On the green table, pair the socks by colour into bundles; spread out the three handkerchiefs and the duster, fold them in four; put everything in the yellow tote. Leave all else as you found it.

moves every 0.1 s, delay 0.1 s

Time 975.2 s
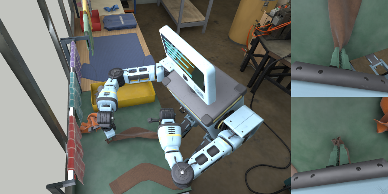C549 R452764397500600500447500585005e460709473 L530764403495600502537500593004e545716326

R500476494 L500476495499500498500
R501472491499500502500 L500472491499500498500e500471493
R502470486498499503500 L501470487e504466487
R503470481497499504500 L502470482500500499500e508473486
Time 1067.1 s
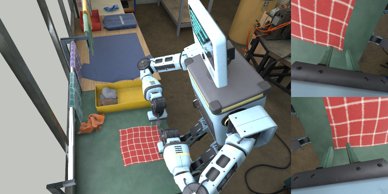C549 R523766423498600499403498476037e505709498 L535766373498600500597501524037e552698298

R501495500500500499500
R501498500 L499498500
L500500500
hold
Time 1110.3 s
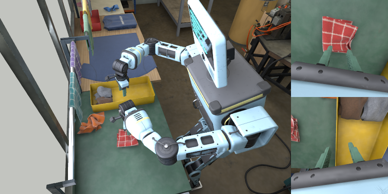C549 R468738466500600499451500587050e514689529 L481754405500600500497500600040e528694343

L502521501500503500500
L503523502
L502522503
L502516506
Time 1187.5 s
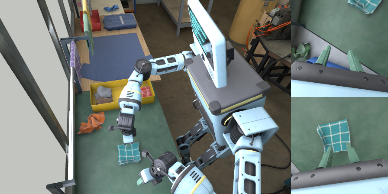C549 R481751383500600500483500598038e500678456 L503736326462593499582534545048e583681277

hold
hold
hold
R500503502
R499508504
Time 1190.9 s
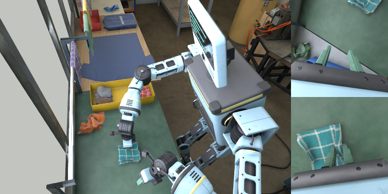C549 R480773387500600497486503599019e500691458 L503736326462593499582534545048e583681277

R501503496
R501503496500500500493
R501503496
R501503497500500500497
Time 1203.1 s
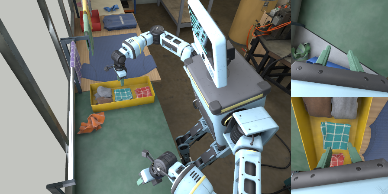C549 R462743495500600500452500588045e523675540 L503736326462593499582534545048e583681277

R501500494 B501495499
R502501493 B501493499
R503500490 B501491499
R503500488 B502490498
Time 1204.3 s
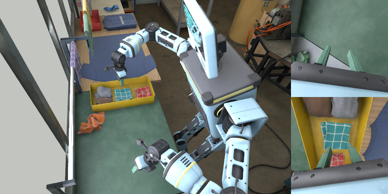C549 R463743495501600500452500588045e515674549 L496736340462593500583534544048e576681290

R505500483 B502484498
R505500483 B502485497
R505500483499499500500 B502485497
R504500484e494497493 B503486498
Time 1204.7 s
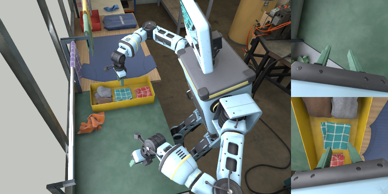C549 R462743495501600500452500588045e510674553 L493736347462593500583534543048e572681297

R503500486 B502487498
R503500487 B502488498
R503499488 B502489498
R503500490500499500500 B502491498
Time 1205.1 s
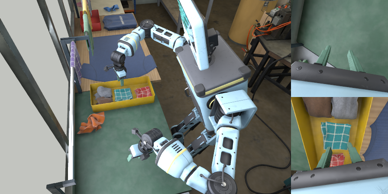C549 R462743495501600500452501588045e506673556 L490736354462593500584534543048e569681302

R502501491 B501492499
R502500493 B501494499
R501499495 B500496499
hold
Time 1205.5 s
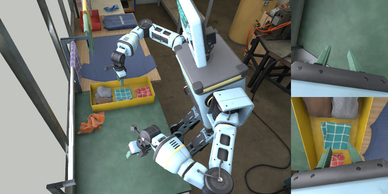C549 R462743495501600500452501588045e504673558 L488736358462593500584534542048e567681306

hold
R501500499
hold
hold
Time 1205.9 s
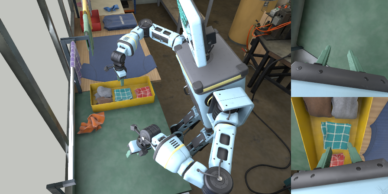C549 R463743495501600500452501588045e504673558 L488736358462593500584534542048e567681306

R500499500501498502500 L500499502500501501500
R499497500503496504500 L499498503499501503500
R499495499504494506500 L498496504499502505500
R499494499506491508500 L498495506499503507500
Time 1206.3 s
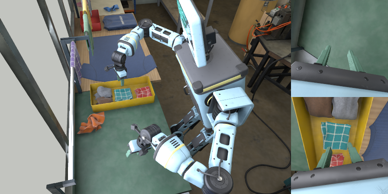C549 R463743495499600501450499587045e504672558 L488735359461592500584535541048e567681306

R498493500507490510500 L497494508499503508500
R497491499507489511500 L496494510499503508500
R496491499507489511500 L495494511499504509500
R496491499508489511500 L494493511498504509500
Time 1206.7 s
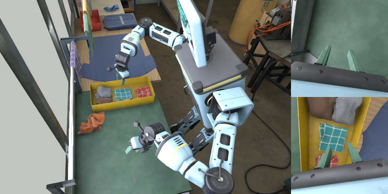C549 R462739494483598509439482577045e504670557 L487733362450587501581546537048e568682306

R496491500508488511500 L494493512498504508500
R495491499508488511500 L494493513499504509500
R495491499508489511500 L494493514499504509500
R495491499507489511500 L493493514498503509500
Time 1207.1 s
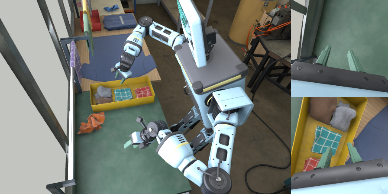C549 R460736494464592515431463562045e504668557 L484730367439580502576557531048e567683306

R494491500507489511500e501492499 L492493514498503509500
R493490500508489511500e500493498 L492493515499504508500
R493490499508489511500 L492492515499504508500
R494491499508488511500 L491492516498504509500
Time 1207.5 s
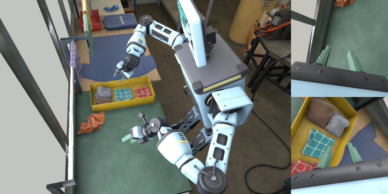C549 R457731494447583517430445546045e504666557 L481727374430571503569567525048e563684308

R493490499507488512500 L491491517498504509500e488501506
R492490499507489511500 L491492518499503509500
R492490499508489511500 L490491518499503509500
R492489499508489511500 L490492517498504509497
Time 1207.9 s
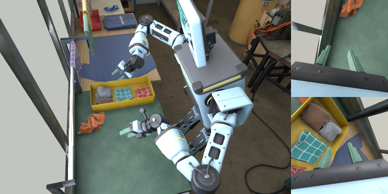C549 R454727493431571515434430527045e505665558 L477723381421561506561577520048e558686310

R492489499508489511500 L490492517498504509500
R492490499507488511500 L490492519499504508500
R492490499507488511500 L490491519499503508500
R492489499507489512500e505499505 L489491519498503509500
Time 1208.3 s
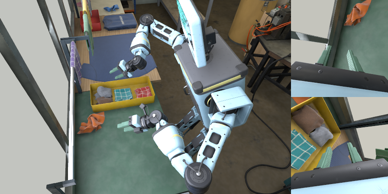C549 R450723492418557508444418507045e506666560 L472720389414551509552584515045e552688313

R492489499507490512500e505500506 L489491519498504510500
R491489499505491513500e506509508 L489491520498503511500
R490490500501495515500e504518507 L488492520497501513500
R490490500498499516500 L487491521496501516500
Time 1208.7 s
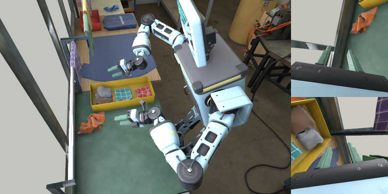C549 R447718492408540499460409492045e509667563 L467716397408538512539591510045e546691318

R489489499497500517500 L486491522496500517500
R488488498496500518500 L485490523497500518500e481514522
R488488499496500518500 L483490525496500518500
R488489499496500517500 L482490525496500517500
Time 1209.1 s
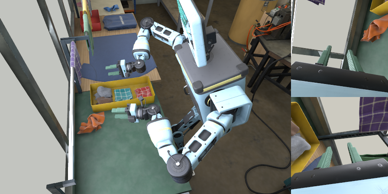C549 R442713491401516497484401496045e508673563 L461711407402515511516599504045e538697327

R486488499496500517500 L482489526496500517500
R486487499496500517500e492506491 L481489527496500517500
R486487499496500517500 L480489528496500517500
R485487499496500518500 L480489528496500518500e483506531
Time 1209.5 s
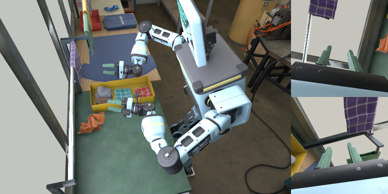C549 R436708491401490497510401503045e505677559 L453707418401490511490599497045e530703338

R484488498496500518500 L479489529496500518500e483503533
R484487499497500517500 L478489529496500517500
R486488499497500515500 L480490527496500515500
R488489499497500514500 L482491524497500513500
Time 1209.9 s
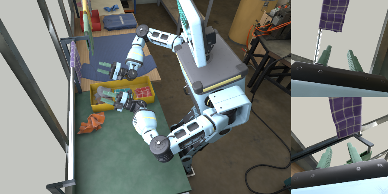C549 R429702490407464498535407509045e501681553 L443702430407465512464593491045e522705353

R491492499497500511500 L486493519498500511500
R493494499498500508500 L490495514498501508500
L495497507
L499498502500500501500
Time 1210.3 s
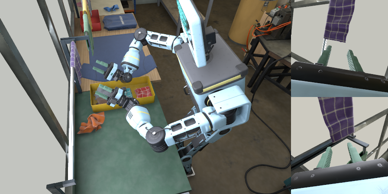C549 R424698490414449500551415513045e498685549 L437699439414451514449585487045e519707364

hold
hold
hold
R499500500
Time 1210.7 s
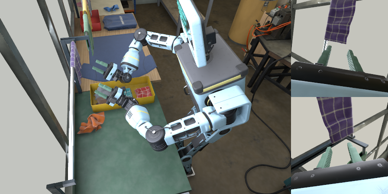C549 R424698489414448500551415513045e498685548 L437698440415450514448585487045e519706365

R496500500 L496500500
R491500500e497497495 L490500502
R485500500 L483499504
R479498499 L478498505e495493516
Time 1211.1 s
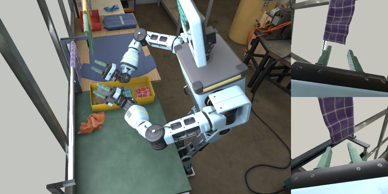C549 R422698490414448500551415513045e497684548 L434698440415450514448585487045e518706367

R475497499 L474496506e494491519
R474496500 L473493507
R477496500 L475491506
R480494501 L479489505
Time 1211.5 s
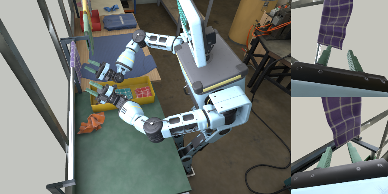C549 R412697489414448500551415513045e495684543 L424696442415450514448585487045e516703375

R485492501 L484490504
R490490501 L489490503
R494491501 L494491502
hold
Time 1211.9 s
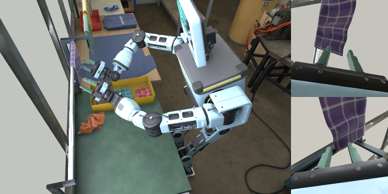C549 R405693489414448500551415513045e494684541 L416691444415450514448585487045e515701381

R500499500
hold
hold
R498499499 L499499500
R495499498 L497498501
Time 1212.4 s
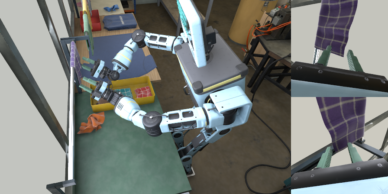C549 R405693489414448500551415513045e494683541 L416691444415450514448585487045e514700381

R494497498e497496494 L496496501
R494494498500500500488 L496495500500500500487
R496491498 L497494500
R497493499 L498495501
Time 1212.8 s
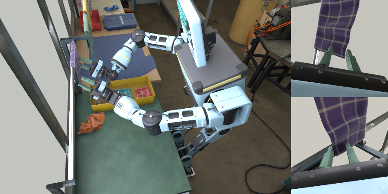C549 R402691488414448500551415513033e493682539 L414689444415450514448585487032e514699382

R499495501 L499497501
L500499500
R500500500
R500501499500500500490 L500500499500500500490
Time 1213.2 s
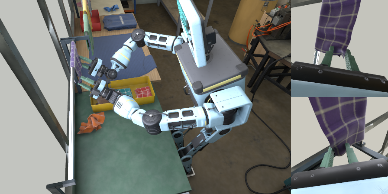C549 R402689488414448500551415513033e493681540 L414688445415450514448585487033e514699383

R500501499500500500490 L500500500500500500490
R500500500500500500490 L500500500500500500490
R500500500500500500490 L500500500500500500490
R500500500500500500493 L500500500500500500490
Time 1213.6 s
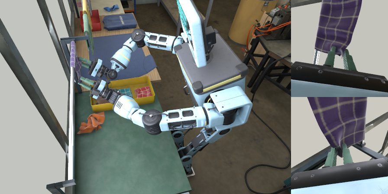C549 R402689488414448500551415513013e493681539 L414688444415450514448585487016e514699383

L500500500500500500497
hold
hold
R500500500500500500495 L500500500500500500495
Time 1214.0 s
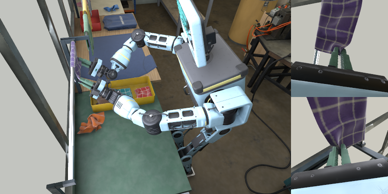C549 R402689488414448500551415513010e493681539 L414688444415450514448585487009e514699383

R500500500500500500495 L500500500500500500495
hold
hold
hold
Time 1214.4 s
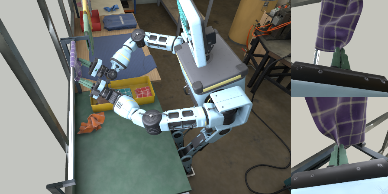C549 R402689488414448500551415513003e493681539 L414688444415450514448585487002e514699383

hold
hold
hold
hold
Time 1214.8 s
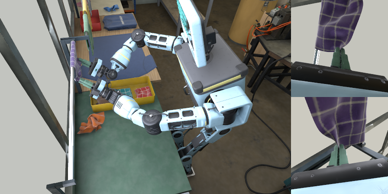C549 R402689488414448500551415513003e493681539 L414688444415450514448585487002e514699383

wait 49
R505497502500500498500 L505499501500500498500
R512495504501500496500 L510497501501500495500
R520492505502500493500 L517495502502500493500
R525491505502500491500e514482526 L523494502502500491500e501494479
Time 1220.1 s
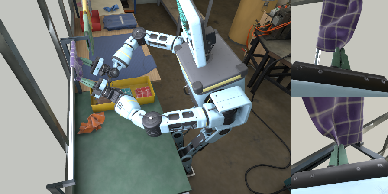C549 R405688489412452500547413512003e495679543 L417687445412454513453587488002e514698380

R529490505503499488500e518479529 L529493501503500488500e501492476
R531490504504498485500e522480532 L532491500503500485500
R533492502504497484500e523481530 L534493500504500483500
R534492500504497484500 L535491498504500484500
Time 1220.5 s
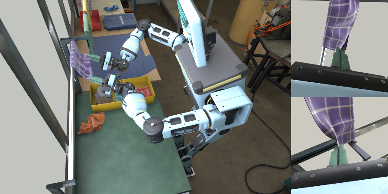C549 R418684491405471496529405508003e502671555 L430684445405472512471595492002e515696370

R534495498504497483500 L536494496503500484500
R534496497504496484500 L536496495504500483500
R536497496504495484500e523486519 L537497495504499483500e501492492
R538497495503494484500e523486517 L538497495504499484500e500491494
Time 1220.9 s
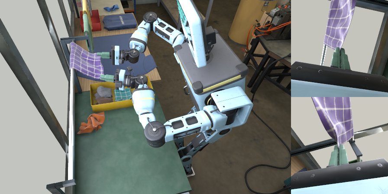C549 R433682491401495489505400502003e512665566 L445682444401495511495600499002e516693363

R537497493503494484500e520487513 L537498492504499484500
R534499490503494484500e515488508 L535499489504498484500
R528499486503494484500e510485504 L528498486504498484500
R521500483502494484500e504483497 L521500482504498484500
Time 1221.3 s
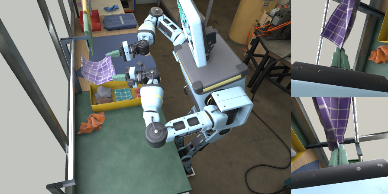C549 R448681488403516482484401497003e520659572 L460681441402515510516599503002e516690360

R514501477501493485500 L513502476503498485500
R508503472500493487500 L508503471502498487500
R505506467499493488500 L505506467501497488500
R503509464499493488500 L503509465501497489500
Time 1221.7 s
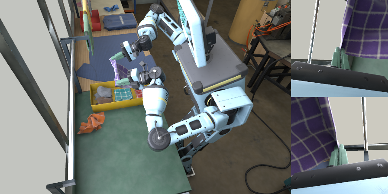C549 R455682477412539472462408492003e520652569 L467682430408538509538592509002e518689354

R502511462499493488500e482484474 L502511463501497489500
R501512461499493488500e482485473 L501512462501497489500
R500512462499493488500e483489474 L500512462501497489500
R499513463499493489500e483493473 L499513463501498489500
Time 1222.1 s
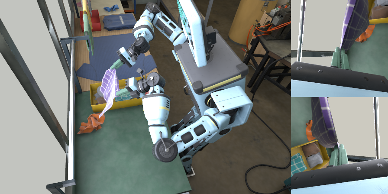C549 R456686463422552464449415488003e512646558 L468686415414550506551585512002e524691343

R498512465499496492500e483494471 L498513465501498491500
R497512466501499494500 L497511466500497493500
R496512467502501495500 L495512466500497495500
R494512468502501496500 L494513467500498496500
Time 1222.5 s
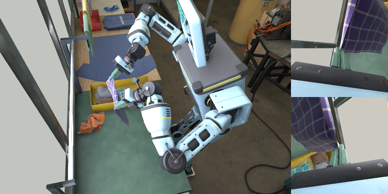C549 R455692446433562460438423485003e504643544 L467692398422562503562577515002e531693332

R492514468502501497500 L492514467499499496500
R491514468502502497500 L491514468499498496500
R490513471502502497500e489501464 L490513470499498496500
R491512475502501497500e492502470 L491512474500499496500
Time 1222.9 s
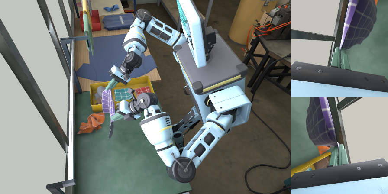C549 R452698432435567464434427484003e498643528 L464698384426567501566573516002e539695325

R492510481501501498500e494503476 L493509480500499498500
R494508487 L494508486499499498500
R497502493500500500500 L497503493
L499502498
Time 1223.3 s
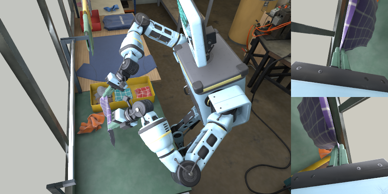C549 R449702424436569466432429483003e495644517 L461701376428570500569571516002e544696321

hold
hold
hold
hold
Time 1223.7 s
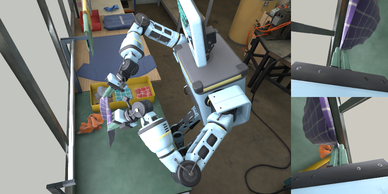C549 R449702424436569466432429483003e495644517 L461702376428570500569571516002e544696321

hold
hold
hold
hold
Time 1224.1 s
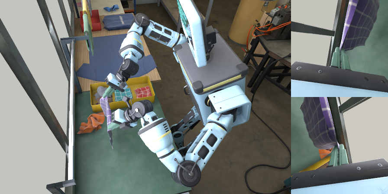C549 R449702424436569466432429483003e495644517 L461702376428570500569571516002e544696321

hold
hold
hold
Le502493496
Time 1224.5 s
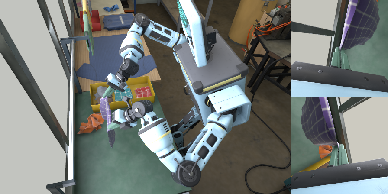C549 R449702424436569466432429483003e495644517 L461702376428570500569571516002e544696321

Le503484493
Le505479491
Le505477492
Le505477493
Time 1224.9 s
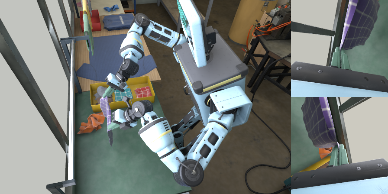C549 R449702424436569466432429483003e495645517 L461702376428570499569571516002e545690319

L500501500501500500500e505478494
L500500500e504480495
Le502488498
hold
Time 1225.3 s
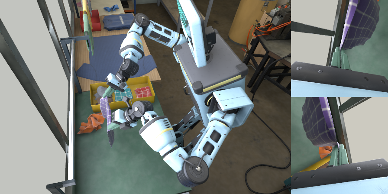C549 R449702424437569466432429483003e495645517 L461702376428570500568571517002e547681316

hold
hold
hold
hold
